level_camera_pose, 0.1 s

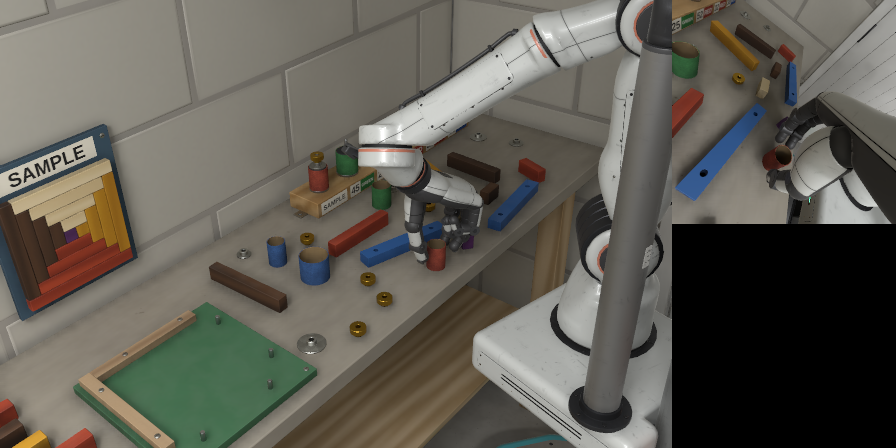R 142 787 1145, 0 100 0, 79 0 61, 47, tips 21 33 177, 34 101 178, 9 101 178, -14 57 94, -30 56 84. Base. Camera 832, -3 54 84, 100 5 0
R535697536500600500579500561047t500500500i500500500m500500500r500500500l500500500 B500500500

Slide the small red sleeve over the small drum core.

R535697536500600500579500561045t500503500i500498500m500498500
